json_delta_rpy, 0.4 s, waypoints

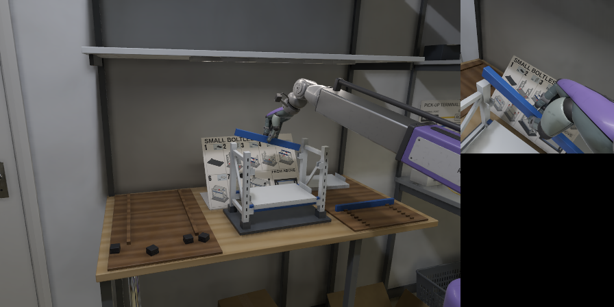R 829 389 296, -5 28 -96, 96 29 3, 7, tips 16 37 122, 22 59 122, 4 58 123, -12 56 119, -28 56 107. Base. Camera -348 678 544, 96 -12 -25, -12 -99 1

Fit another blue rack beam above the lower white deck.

{"arm": {"position": {"x": 2.0, "y": -3.8, "z": -1.6}, "rotation": {"roll": -0.1, "pitch": 1.0, "yaw": 0.6}, "grip": 0.00, "thumb": {"thumb_x": 0.0, "thumb_y": 20.0, "thumb_z": -9.0}, "index": {"index_x": -1.0, "index_y": -12.0, "index_z": -4.0}, "middle": {"middle_x": 0.2, "middle_y": -5.1, "middle_z": -2.1}, "ring": {"ring_x": -0.5, "ring_y": -4.0, "ring_z": -1.2}, "little": {"little_x": 0.0, "little_y": -0.3, "little_z": -0.5}}}
